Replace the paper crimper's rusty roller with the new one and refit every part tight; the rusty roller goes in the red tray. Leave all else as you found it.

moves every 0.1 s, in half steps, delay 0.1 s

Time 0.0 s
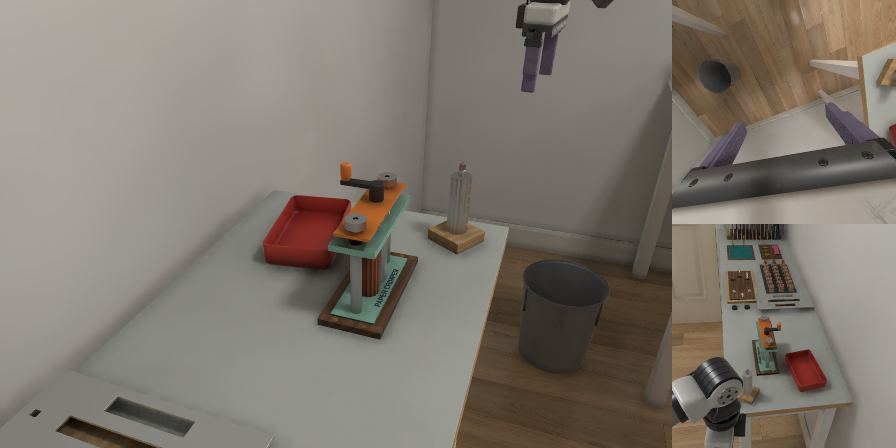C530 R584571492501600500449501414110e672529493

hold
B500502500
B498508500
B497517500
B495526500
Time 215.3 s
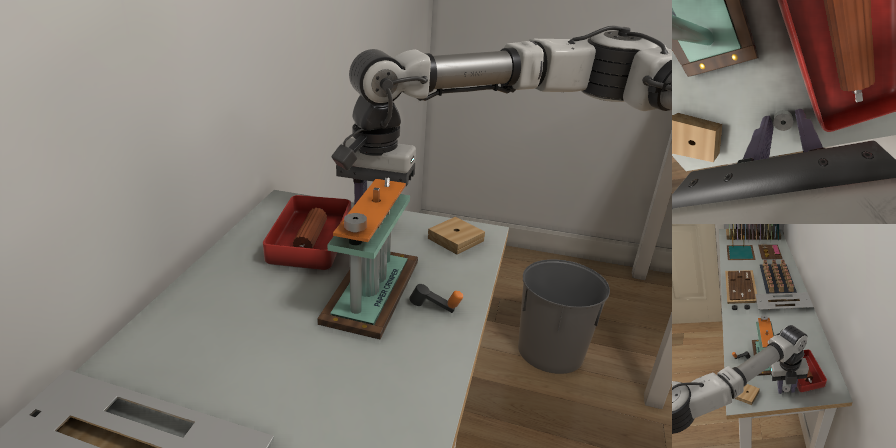C530 R512613446500600500407500536025e601556462

hold
hold
R500476497500498500500
R501448496500490500500
R501414484500466500500
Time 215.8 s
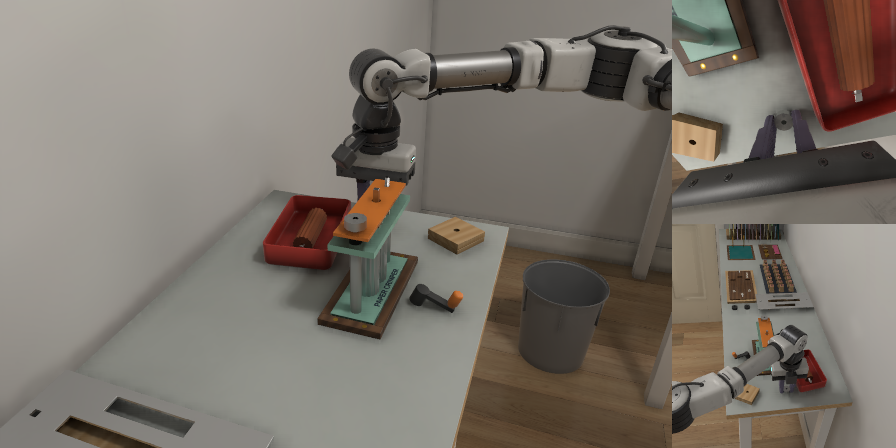C530 R512612445500600500407500536023e601555462

R501396471500440500500
R504396456501412498500
R505410447501394498500
R505426445500388500500e487454484
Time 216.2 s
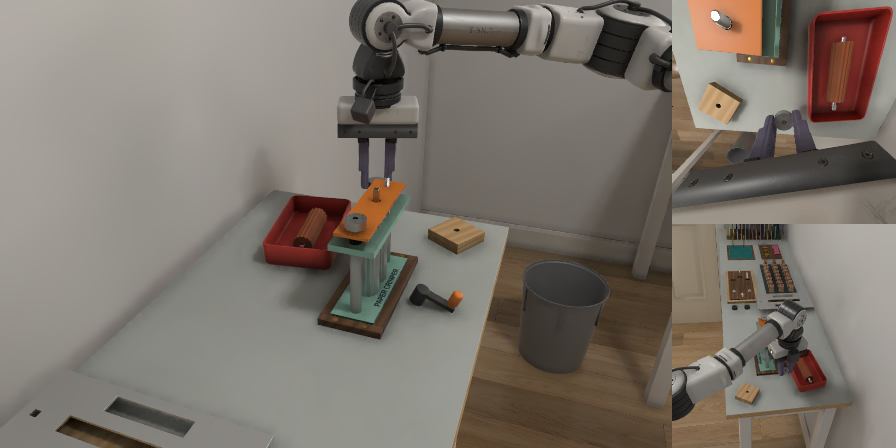C530 R512592440500600501400500496023e600545460

R505440445500386500500e487458484
R505452445498384499500e483478486
R503462443498384499500e484476484
R502472445500386500500e487472484
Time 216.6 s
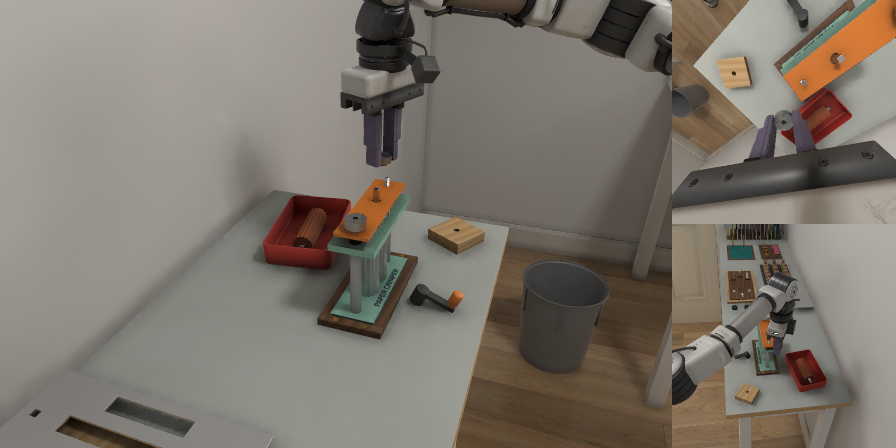C530 R514578428500600501436501423023e597538457

R504482449500394500500e486486488
R503502461500418500500
R503518475498446499500
R501516488498474499500
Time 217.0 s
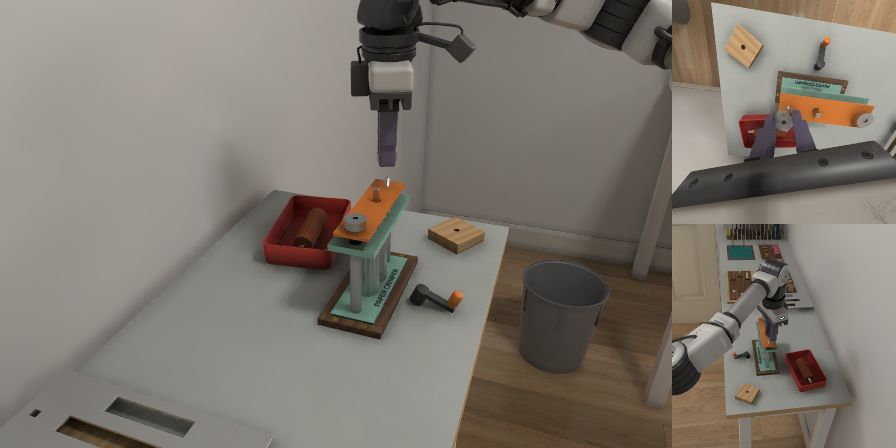C530 R514575417500600501510501400023e594536455

R500506497500492500500
hold
hold
R500500500500500500500
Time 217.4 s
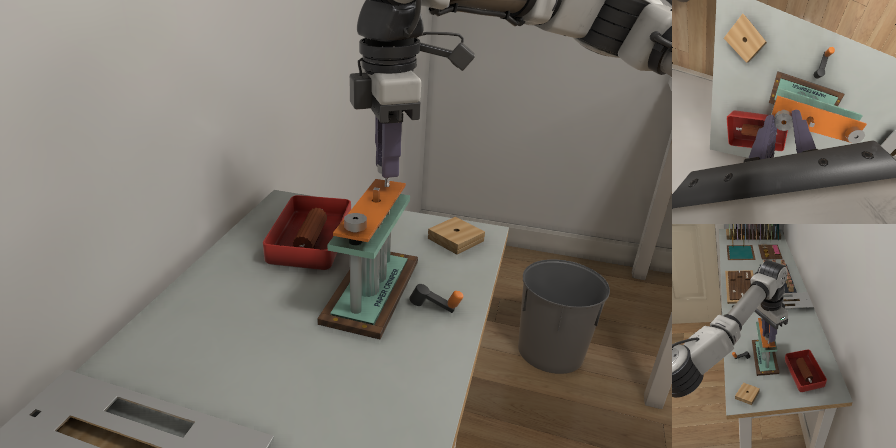C530 R514577416501600501517501401023e594537455

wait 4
R500502500
R502506501
R502510501
R500512500
R500512500
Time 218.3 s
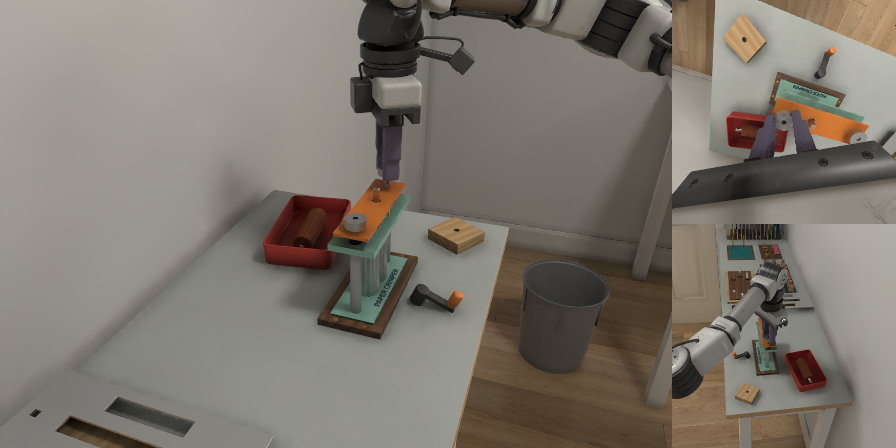C530 R514579416501600501517501401023e594538455

R500512500
R500508500
hold
hold
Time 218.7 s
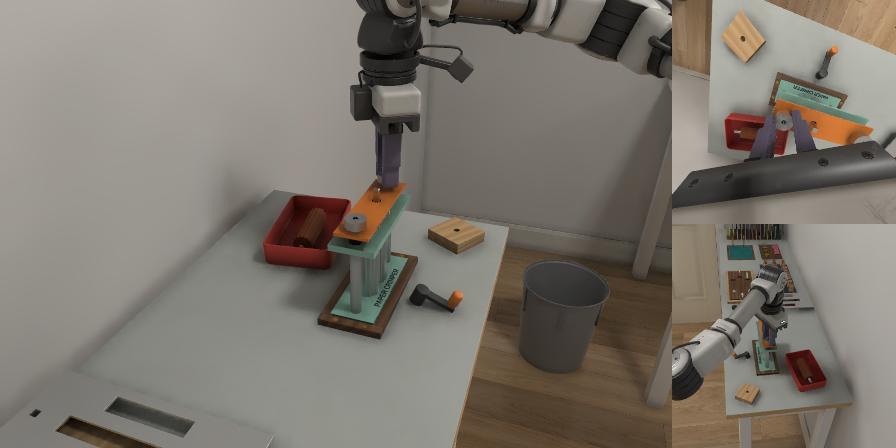C530 R514580416501600501517501401023e594539456

R500500500500548500500
R500500500500596500500
R500500500500616500500
R500500500500616500500
